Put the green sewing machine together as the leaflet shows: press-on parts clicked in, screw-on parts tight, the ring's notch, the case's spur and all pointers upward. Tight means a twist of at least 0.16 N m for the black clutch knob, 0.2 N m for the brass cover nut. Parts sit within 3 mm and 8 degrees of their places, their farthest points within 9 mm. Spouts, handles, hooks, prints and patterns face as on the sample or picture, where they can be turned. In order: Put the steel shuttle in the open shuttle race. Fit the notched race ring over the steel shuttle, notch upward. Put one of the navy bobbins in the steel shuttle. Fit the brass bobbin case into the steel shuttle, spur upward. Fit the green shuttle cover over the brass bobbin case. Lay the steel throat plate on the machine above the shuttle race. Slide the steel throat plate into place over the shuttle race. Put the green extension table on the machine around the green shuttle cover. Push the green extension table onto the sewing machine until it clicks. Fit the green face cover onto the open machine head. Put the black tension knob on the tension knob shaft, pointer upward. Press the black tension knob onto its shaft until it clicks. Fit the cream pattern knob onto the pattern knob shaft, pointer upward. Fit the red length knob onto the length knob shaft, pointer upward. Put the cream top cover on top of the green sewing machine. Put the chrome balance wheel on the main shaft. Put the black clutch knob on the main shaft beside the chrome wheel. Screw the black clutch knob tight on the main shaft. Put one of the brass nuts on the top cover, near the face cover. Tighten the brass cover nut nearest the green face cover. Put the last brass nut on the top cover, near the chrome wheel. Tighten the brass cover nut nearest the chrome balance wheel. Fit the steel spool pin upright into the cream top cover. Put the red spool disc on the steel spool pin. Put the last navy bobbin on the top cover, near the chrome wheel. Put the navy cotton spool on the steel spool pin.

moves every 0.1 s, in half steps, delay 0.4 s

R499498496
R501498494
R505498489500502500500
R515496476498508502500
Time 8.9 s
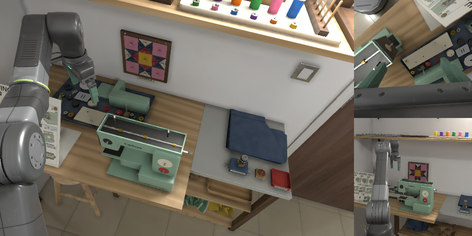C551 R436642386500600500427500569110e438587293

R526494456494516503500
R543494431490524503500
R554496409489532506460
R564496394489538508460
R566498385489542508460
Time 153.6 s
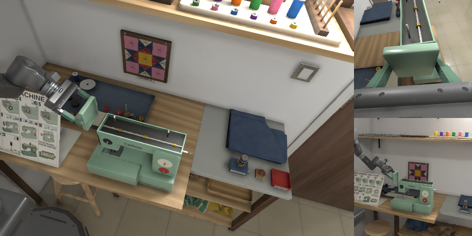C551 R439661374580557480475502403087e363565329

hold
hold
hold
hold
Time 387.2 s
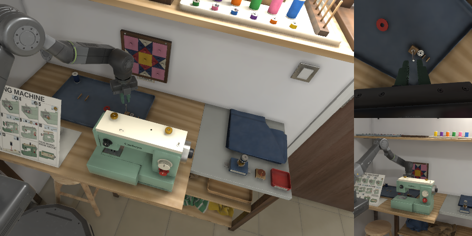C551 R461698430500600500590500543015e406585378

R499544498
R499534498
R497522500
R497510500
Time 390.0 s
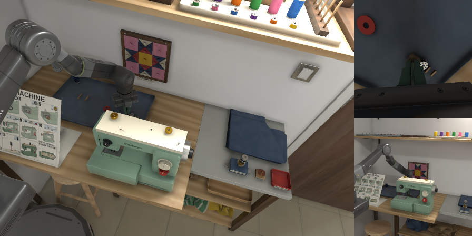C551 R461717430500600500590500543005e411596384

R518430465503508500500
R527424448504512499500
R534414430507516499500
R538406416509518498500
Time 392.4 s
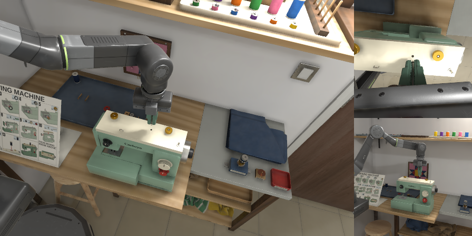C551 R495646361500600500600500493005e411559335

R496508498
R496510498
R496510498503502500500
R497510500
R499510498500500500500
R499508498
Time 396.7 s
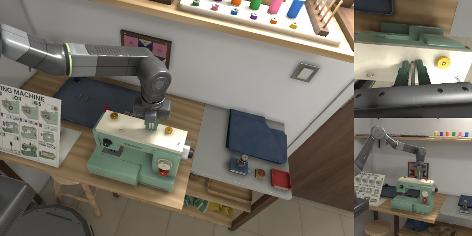C551 R495654362500600500600500493016e413560336

R487442516502496496500
R474458531504492492500
R457474555507484489500
R440490573509478485500
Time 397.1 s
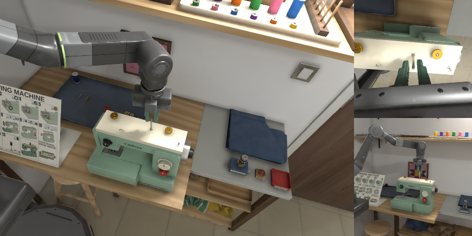C551 R495641362500600500600500493016e410558334

R429518584510476487500
R425544585508474491528
R431570580505476496500
R434588575500480500500
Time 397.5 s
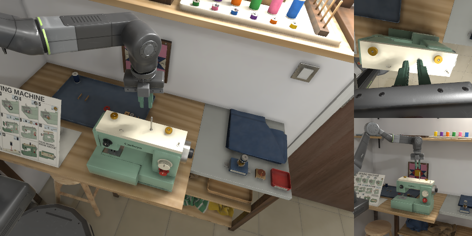C551 R488634371506600504600493502016e403554334

R438596570498484504500
R438596567497484505500
R439594568497482505500
R437592572494482505500
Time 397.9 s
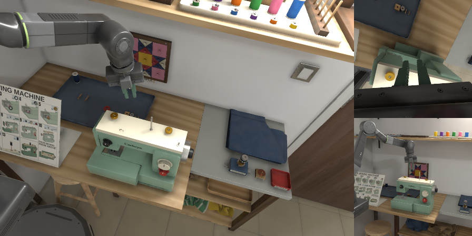C551 R473645389511599510597487519018e394551338

R440588578494482505500
R441584583494480505500
R441580583495480504500
R441580583495482504500
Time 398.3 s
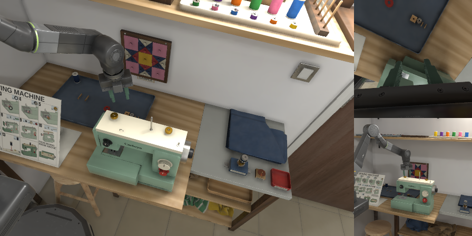C551 R461667404506600508594492532044e395557350

R442580579497482502500
R445580572497484502500
R453574557498486501500
R464568541500488500500
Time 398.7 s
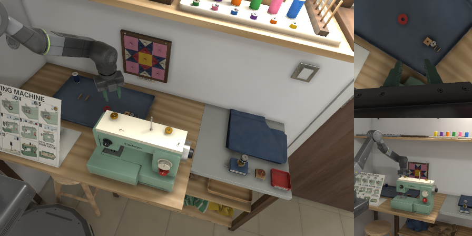C551 R448685422502600503589497545044e396567367

R476556524
R484544512500496500500
R492528503
R498514501
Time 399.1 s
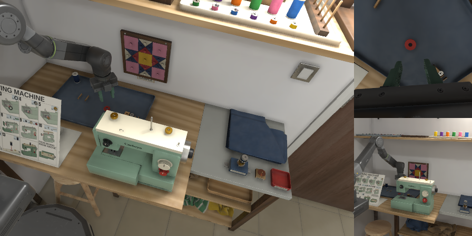C551 R437703437500600500583500555044e394580382

R500506497
hold
hold
hold
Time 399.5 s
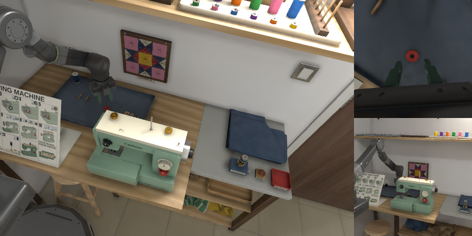C551 R434711440500600500582500558044e393587388

R498502497500502500500
R498510497500506500500
R496526495
R498538497500504500500
R498540497
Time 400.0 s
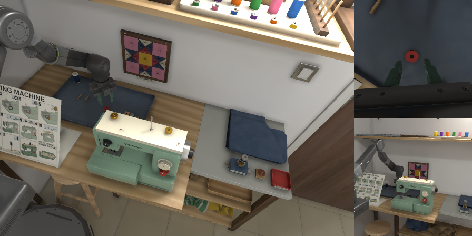C551 R435712440500600500582500558044e394588388

R499534498
R499522498
R499512498
R499504498
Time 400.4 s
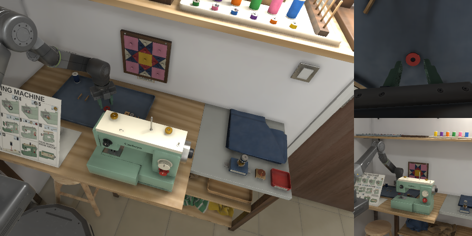C551 R434718439500600500584500555044e394591390

hold
R499498498500500500497
hold
hold
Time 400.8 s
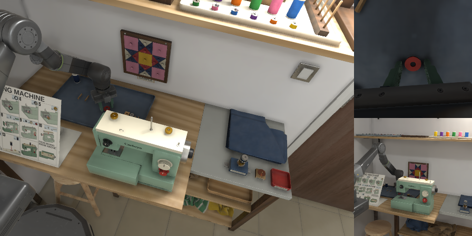C551 R434723439500600500584500555044e395594392

R499498498500500500497
hold
R499498498500500500497
hold
R499500498500500500497
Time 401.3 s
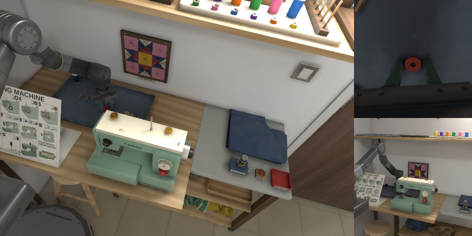C551 R434723439500600500584500555041e395595392

hold
R499500498500500500497
hold
hold
hold
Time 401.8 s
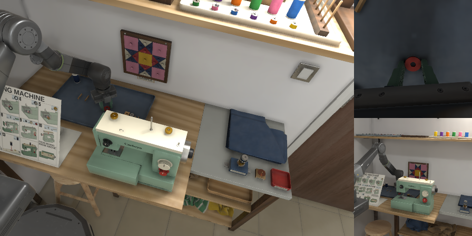C551 R434723439500600500584500555033e395595392

hold
R499492498
R499480498
R500458497
R504440492501502502500
R512436483501504502500
R522436473500506500500
R534426456502510499500
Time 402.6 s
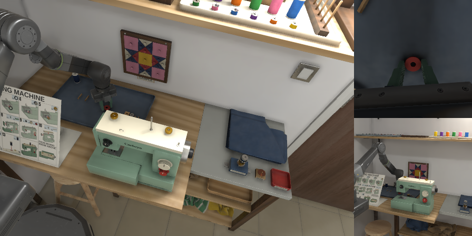C551 R434720439500600500584500555033e395593391

R542414441503514500500
R548406429506516501500
R552402423506518501500
R552402421507518499500
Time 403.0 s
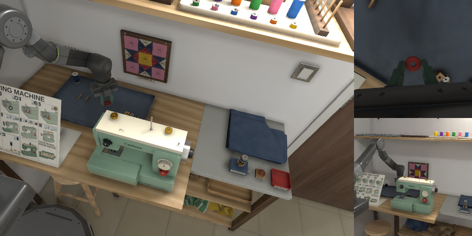C551 R439704433500600501586500551033e396581382

R552402421508518497500
R553400422508518497500
R552400423508518497500
R550398425506518498500
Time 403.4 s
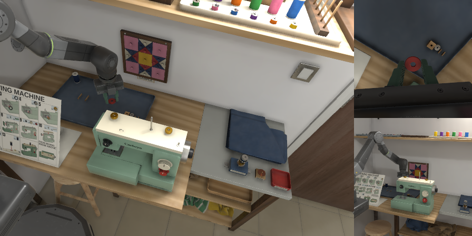C551 R450684417500600506592498539033e397567365

R549396423505516496500
R549396423502516499500
R548398422500516500500
R552402421497518502500
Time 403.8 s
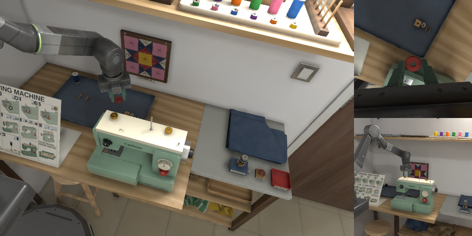C551 R462662401503599512596494526033e395556347

R557408417495520504500
R567424417491520505500
R573442419488520507500
R572470430488520507500
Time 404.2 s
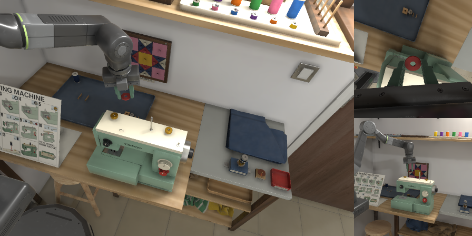C551 R472643386505599512599493515033e393551338

R562494443488518504500
R540514463491512502500
R519524479496506501500
R505522491
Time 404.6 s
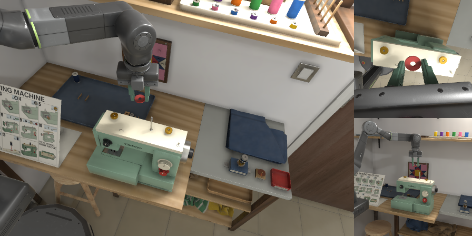C551 R487628368501600505600499500033e399552332

R500514497
R499506498
hold
hold
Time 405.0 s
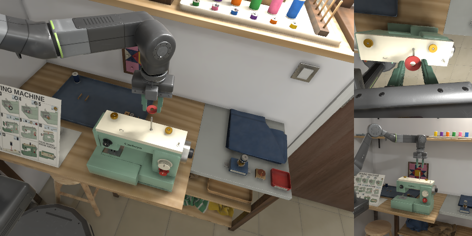C551 R495632361499600500600501492033e408557333

hold
R497500500
R496506498
R496510498499500498500
R496510498
R496508501
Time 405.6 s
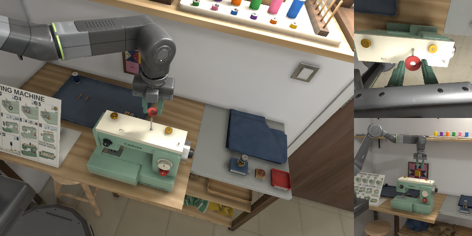C551 R495633361500600500600500493033e409557333

R497508500
R497510500
R497510500
R497508500
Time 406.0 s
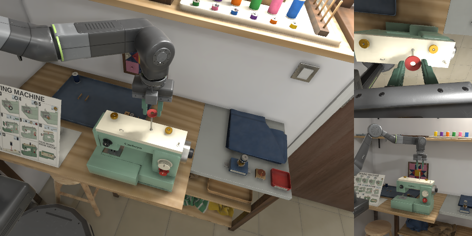C551 R495635361500600500600500493033e408557333

R496506498
R498504497
hold
R497502500
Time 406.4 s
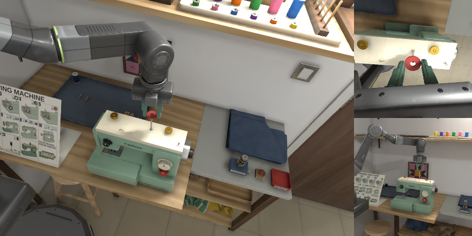C551 R495637361500600500600500493033e409557334

R497502500
R497502500
R499502498
R499504498
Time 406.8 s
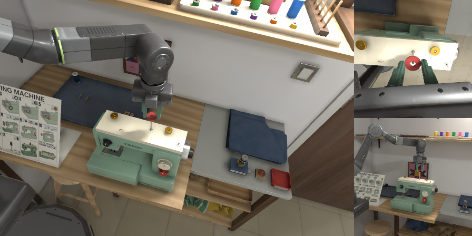C551 R495638361500600500600500493033e409557334

R496504498
R496502498
R497502500
hold
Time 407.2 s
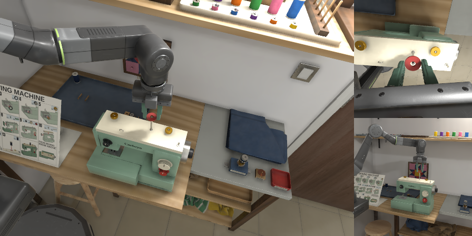C551 R495639361500600500600500493033e409558334

R497502500
R496502498
R496502498
hold
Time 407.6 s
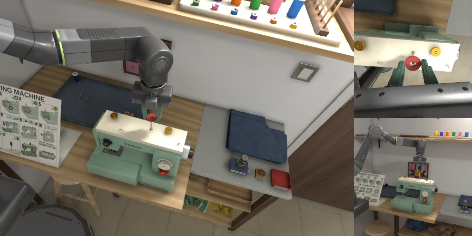C551 R495640361500600500600500493033e410558334

R499500498
hold
hold
hold
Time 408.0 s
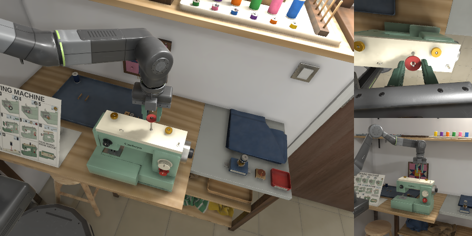C551 R495641361500600500600500493033e410558334

R497504500
R497512500
R497526500
R496540498
R498546497
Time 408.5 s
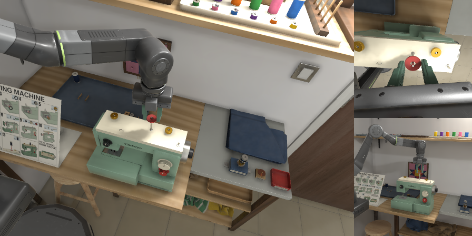C551 R495641361500600500600500493033e410558334

R499544498
R499534498
R497526500
R497516500
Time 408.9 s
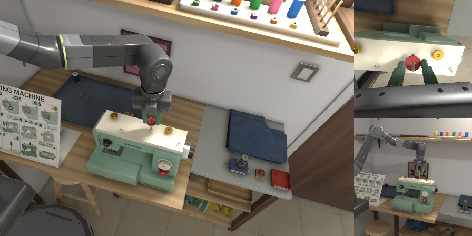C551 R495647361500600500600500493033e411559335

R497508500
hold
hold
R496500498500498500508
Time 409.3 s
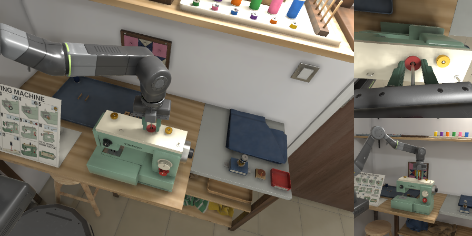C551 R495656361500600500600500493033e413561336

hold
hold
hold
R499498498
hold
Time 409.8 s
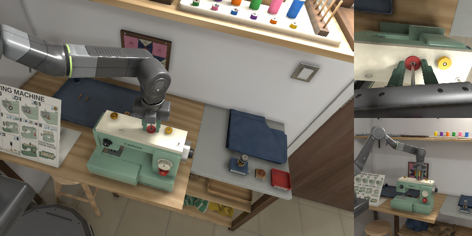C551 R495656361500600500600500493033e413561336

R499494498
R497486500
R497466500
R497442500
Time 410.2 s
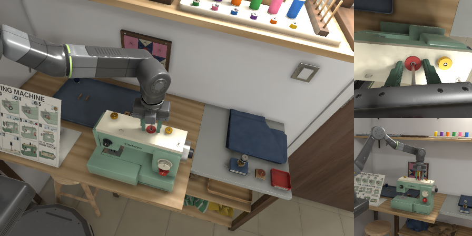C551 R495656361500600500600500493041e414561336

R497428500
R495424504502498499500
R492432516502492496500
R487450536505480491500
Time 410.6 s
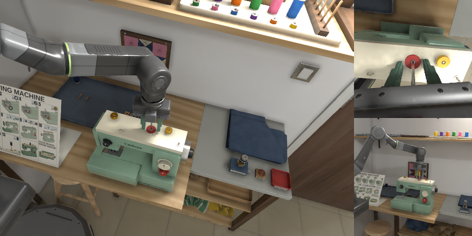C551 R495652361500600500600500493041e412559335

R477476561510466487500
R466506589512452483500
R460542598510444484497
R460578591508446491500
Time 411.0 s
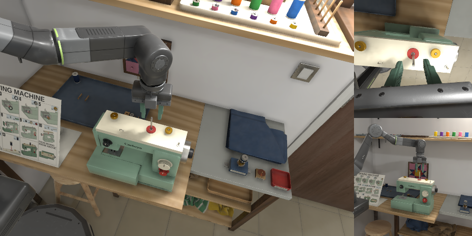C551 R495638363502600501600498496041e408557334

R461604579505450496500
R462614571500454500500
R462612571495454504497
R464610574492454503500
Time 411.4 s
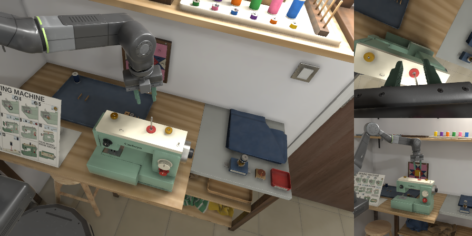C551 R487641382511599511593486533041e402555339

R465606579490454503497
R466600586487454503500
R467598584487452503500
R468598582490452500500
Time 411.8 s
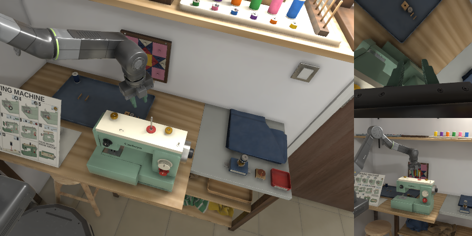C551 R480666399505599513576488564035e407564352

R470594572493458501500
R473586557494466499500
R480574539496476498500
R486560521499486498500
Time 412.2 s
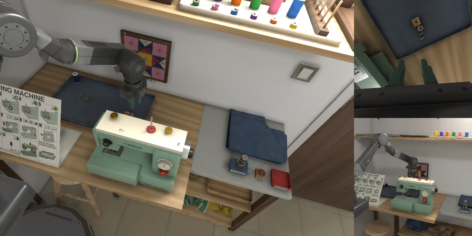C551 R474686415501600505553496585032e411576366

R492542509500492500500
R496524501
R497510500
hold
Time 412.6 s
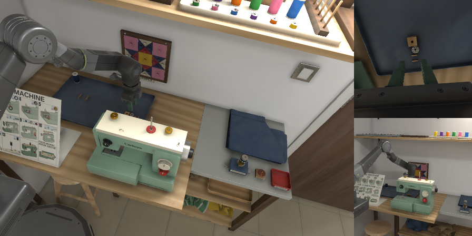C551 R469705428500600499529501596032e412591380

hold
hold
R499502498502502499500
R499510498502504499500
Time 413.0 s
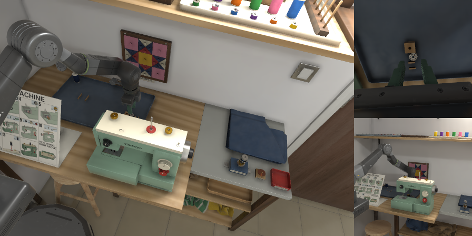C551 R468712429500600499525501597032e413595382

R496526498502506499500
R497536500
R497538500501502502500
R499532498
R499522498
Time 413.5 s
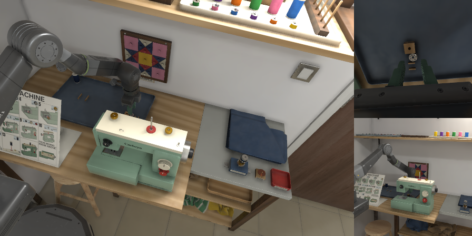C551 R468713429500600500527500596032e413596382

R497510500
hold
hold
R499498498499500498495
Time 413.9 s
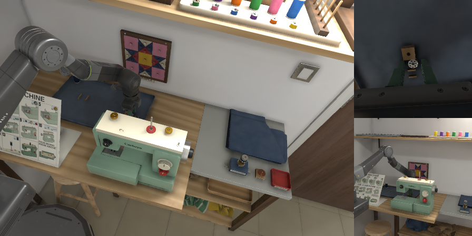C551 R468721429500600501529500596032e415601384

hold
hold
R499496498500500500495
hold
